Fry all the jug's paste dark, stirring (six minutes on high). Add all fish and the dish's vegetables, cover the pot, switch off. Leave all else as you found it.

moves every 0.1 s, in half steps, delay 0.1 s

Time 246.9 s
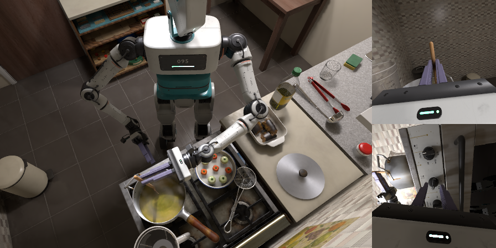C562 R451797353550500413525596515040e378735426 L458714307408499460460500592011e577716383

L561500471
L550500451
L528500436500496500500
L505498429500492500500
L479498433500490500500
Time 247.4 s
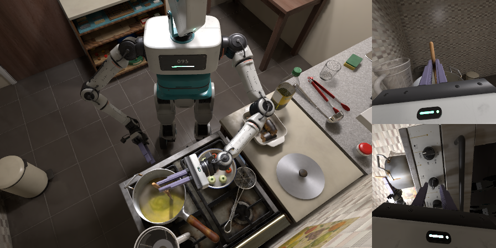C562 R451797353550500413525596515040e378735426 L472714298408498462462500592011e580715384

L458498444500490500500
L442500468500490500500
L435500495
L443500529
L463500554500502500500
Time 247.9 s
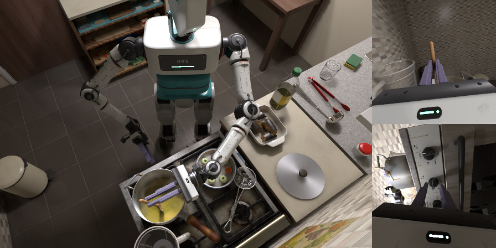C562 R451797353550500413525596515040e378735426 L461714287411498455455500589011e563713379

L501500561500508500500
L533500552500514500500
L550500516
L551500482
L532500479
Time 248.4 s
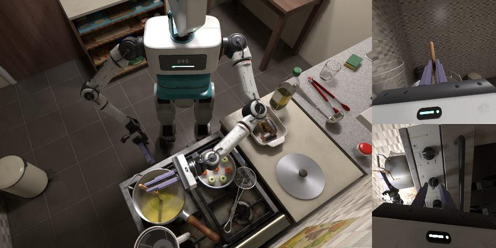C562 R451797353550500413525596515040e378735426 L462714298408498460460500592011e573715382

hold
hold
hold
hold
L498500495500498500500
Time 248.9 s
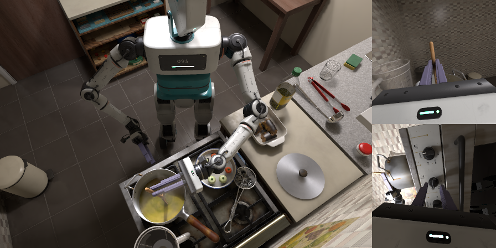C562 R451797353550500413525596515040e378735426 L466714295408498461461500592011e574715382

L486500471500492500500
L469500453500488500500
L450500473500492500500
L441500506
L455500542500502500500
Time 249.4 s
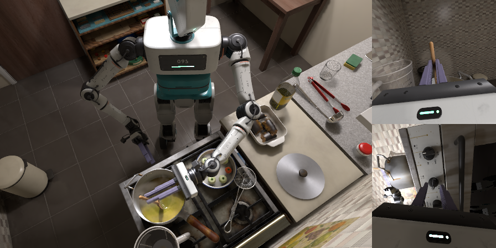C562 R451797353550500413525596515040e378735426 L460714289410498456456500590011e565714380

L478500565500506500500
L512500567500508500500
L539500559500510500500e570496513
L559500537500510500500e566500518
L568498513e553502517
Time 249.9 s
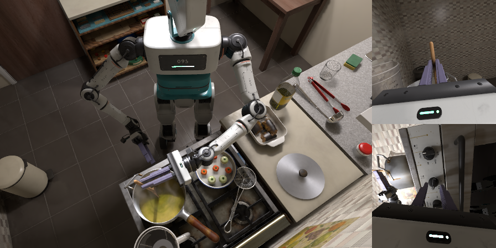C562 R451797353550500413525596515040e378735426 L458714304409499460460500591011e575715382

L567500484e534500512
L558500459500500500500e510496502
L539500440500496500500e484494491
L520498430500494500500e461492484
L495500427500492500500e438490477
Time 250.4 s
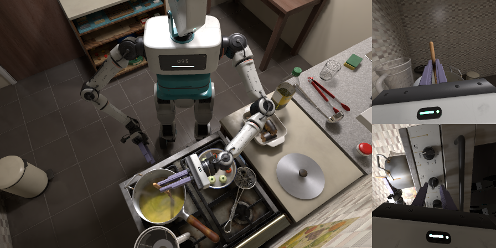C562 R451797353550500413525596515040e378735426 L474714298408499461461500592011e581715384

L474500431500492500500e421486477
L455500445500492500500e415484481
L440500461500492500500
L431500483500494500500
L429500504
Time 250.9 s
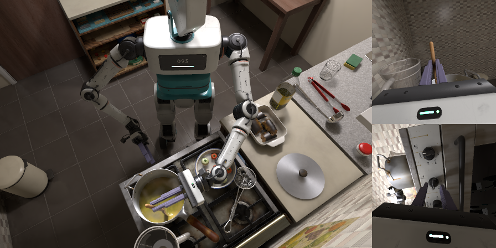C562 R451797353550500413525596515040e378735426 L466714282410498456456500590011e560711378

L436498526
L447500545
L467500560500502500500
L485500569500506500500
L507500572500508500500
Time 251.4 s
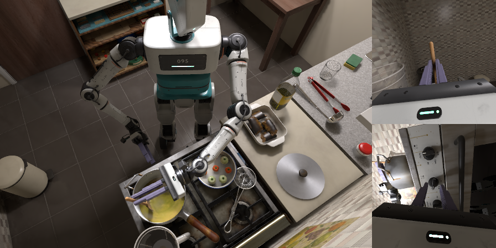C562 R451797353550500413526596515040e378735426 L450714290411498455455500589011e557713379

L529500568500508500500
L549500550500508500500
L561500531500508500500
L568498504499508502500
L564498476
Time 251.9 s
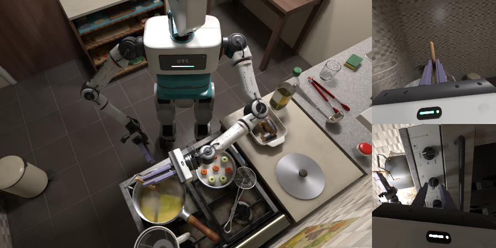C562 R451797353550500413525596515040e378735426 L457714304408499460460500592011e576715383

L546500452500500500500e498490495
L524500436500494500500
L490500435500490500500
L463500446500488500500
L446498478500490500500
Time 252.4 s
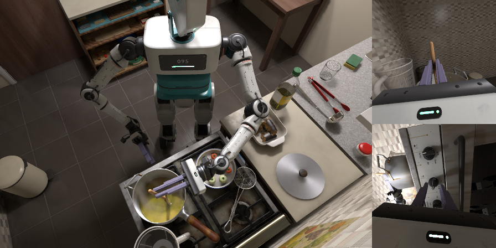C562 R451797353550500413525596515040e378735426 L468714293409498459459500591011e573714381

L443498512
L469500544500504500500
L503500557500512500500
L540500535500510500500
L556500501500506500500
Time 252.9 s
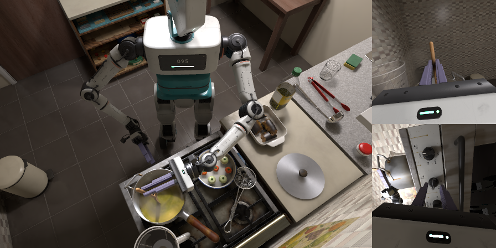C562 R451797353550500413526596515040e378735426 L459714297409498459459500591011e571715381

L541500463500500500500
L514500439500492500500
L476498441500488500500
L449500456500490500500
L434500486500494500500
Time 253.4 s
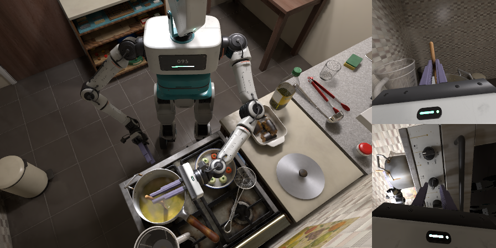C562 R451797353550500413525596515040e378735426 L466714288410498457457500590011e567714380

L435500517
L449500546500502500500
L467500564500506500500
L495500571500506500500
L519500570500508500500
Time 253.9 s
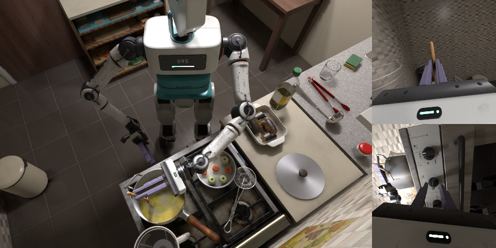C562 R451797353550500413526596515040e378735426 L451714294410498456456500590011e562715380

L541500558500508500500
L556500542500508500500e571496516
L567500521
L570498498500504500500
L565498472
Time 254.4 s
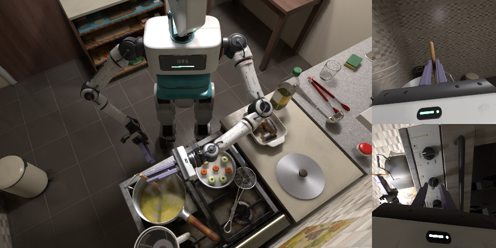C562 R451797353550500413525596515040e378735426 L463714308408498461461500592011e581715384

L554500453500500500500
L536500439498496499500
L518498430500494500500
L494500429500494500500
L479500433500492500500
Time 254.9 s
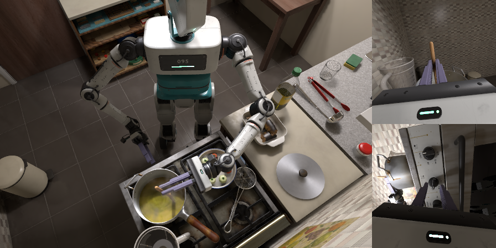C562 R451797353550500413525596515040e377735426 L475714295408498460460500592011e580714383

L482500460
hold
hold
hold
hold
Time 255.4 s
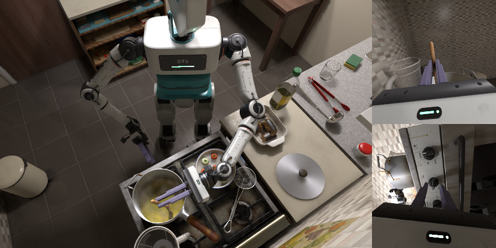C562 R451797353550500413525596515040e378735426 L472714286410498457457500590011e570713380

hold
hold
hold
hold
hold
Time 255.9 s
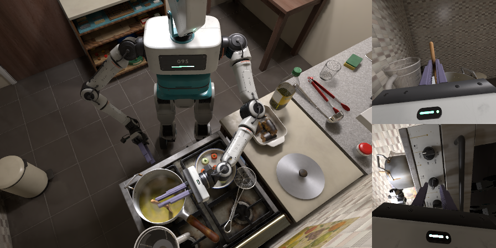C562 R451797353550500413525596515040e378735426 L472714286410498457457500590011e570713380

hold
L517498522498502504500
L531498547498502506500
L528498565498502506500
L510496575496504505500
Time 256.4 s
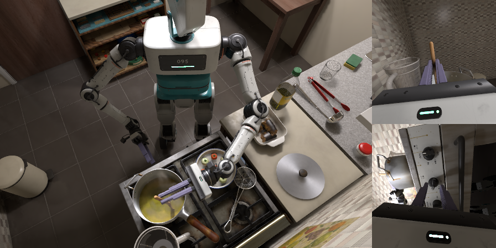C562 R451797353550500413526596515040e377735426 L475714290410496458457500591011e577716383

L490498573496506505500
L471498566498506506500
L454498548497506507500
L443500529497506507500
L439500506498506506500
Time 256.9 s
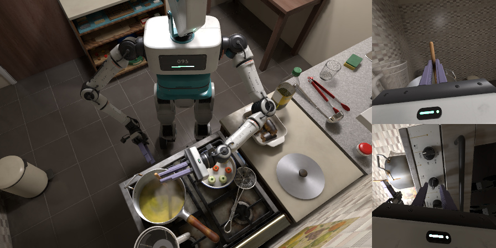C562 R451797353550500413525596515040e378735426 L471713308408491461461500592011e585723389

L443498486498506506500e438502482
L457498463498504506500
L470500447498500506500
L490500435501496503500
L510500433502490501500
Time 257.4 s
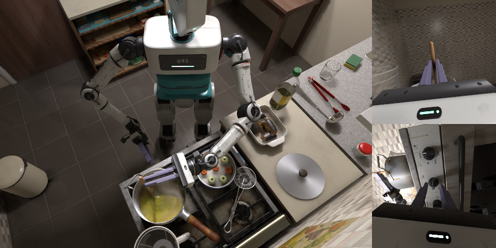C562 R451797353550500413525596515040e378735426 L459713304407485466465500594011e567724384

L535500441500486500500
L553500455500484500500
L564500481500484500500
L568500508500488500500
L551500538
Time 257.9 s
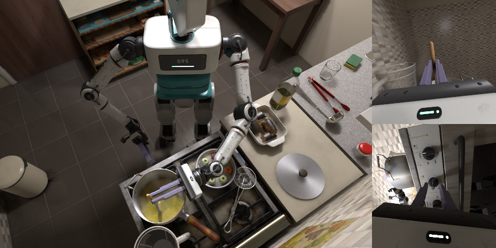C562 R451797353550500413526596515040e378735426 L468713289412484455454500589011e567723384

L525500560500504500500
L487500559500516500500
L459498544500522500500
L446498506500516500500
L454500470
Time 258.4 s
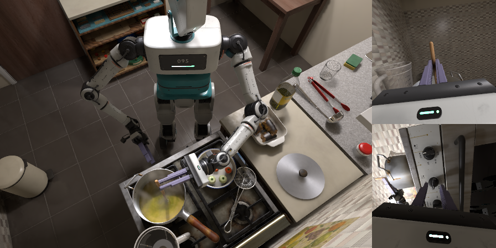C562 R451797353550500413525596515040e378735426 L473713301410485459458500591011e578726388

L490500451500490500500
L529500449500478500500
L556502479500480500500
L560500518
L538498550500504500500
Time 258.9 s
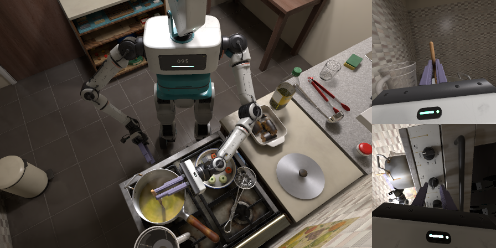C562 R451797353550500413525596515040e378735426 L472713293413485453453500588011e573725386

L510500567500512500500e548504520
L475500561499516502500e519500508
L451500547499516502500e487500495
L435498523500514500500e460498482
L429500499500510500500e441494476
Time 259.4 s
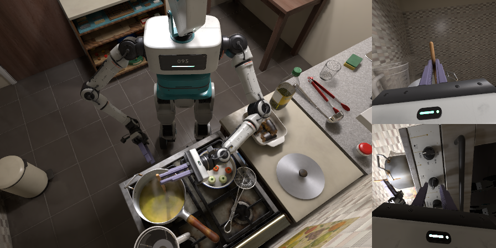C562 R451797353550500413525596515040e378735426 L471713307409484461461500592011e582727390

L436500472
L451500450500498500500
L474500436501494498500
L494500429501492498500
L519500432500488500500
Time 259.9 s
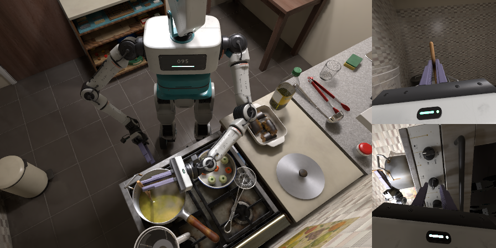C562 R451797353550500413525596515040e378735426 L457713298408484464464500593011e563723383

L539500440500486500500
L557500456500486500500
L567500473500488500500
L572502497500492500500
L569500517500494500500
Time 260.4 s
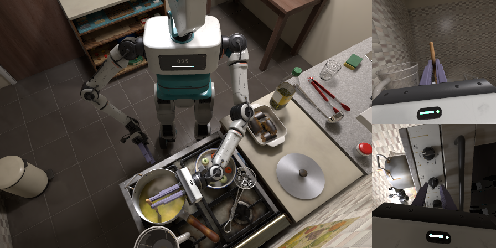C562 R451797353550500413525596515040e378735426 L468713285412484454454500589011e562721382

L558498539
L544500557
L522500567500506500500
L499500571499510502500
L476500566499512502500
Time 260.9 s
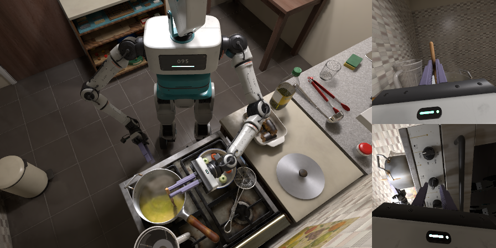C562 R451797353550500413525596515040e378735426 L482713294414485452451500587011e583726390

L458500556498512499500
L441498539498514499500
L432498518500514500500e460490477
L431500489500510500500e442484468
L441500463500506500500
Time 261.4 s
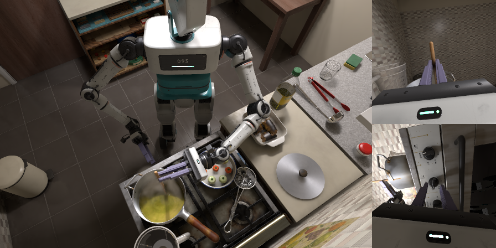C562 R451797353550500413525596515040e378735426 L470713309408484464463500593011e581727390

L464500445500500500500
L490500435500492500500
L522500440501484498500
L547498454500480500500
L561500488500482500500
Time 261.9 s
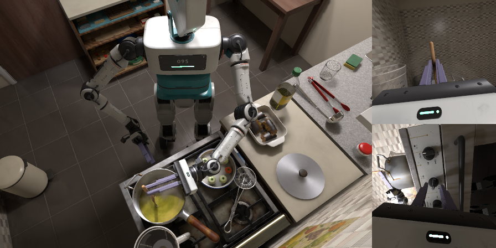C562 R451797353550500413526596515040e378735426 L463713295409484461461500592011e566723383

L557502519500488500500
L535500521
hold
hold
hold
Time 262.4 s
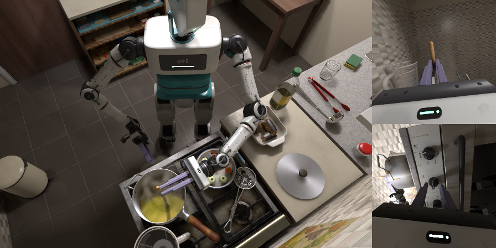C562 R451797353550500413525596515040e378735426 L474713295413484453452500588011e577726388

L502498501500498500500
hold
hold
L487500527500512500500
L474500548500522500500
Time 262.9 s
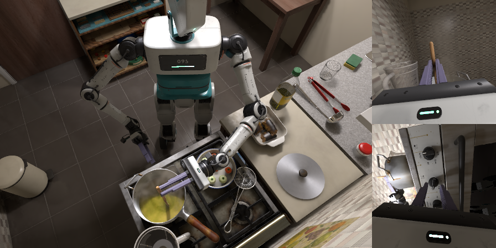C562 R451797353550500413525596515040e378735426 L474713295414484452451500587011e577726388

L456500528500520500500
L445500493500514500500
L463500459500500500500
L497500438500486500500
L535500445500480500500
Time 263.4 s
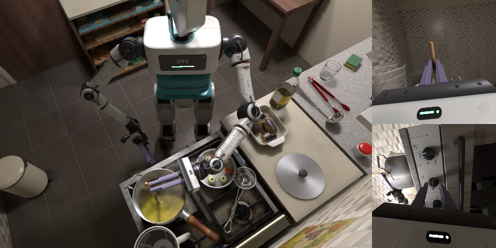C562 R451797353550500413526596515040e378735426 L464713297408484464463500593011e568724384

L558500468500482500500
L568500502500488500500
L562500529
L541500553500504500500
L518500568500510500500e559504526
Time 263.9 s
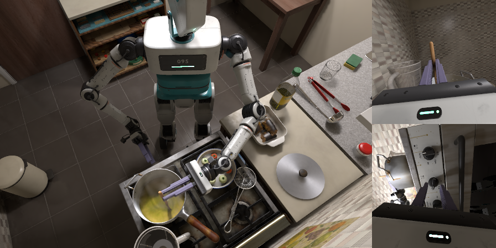C562 R451797353550500413525596515040e378735426 L478713293414485452451500587011e577726388

L491500570500512500500
L468500563499514502500
L446500547500514500500
L434498529500512500500
L431498506500508500500
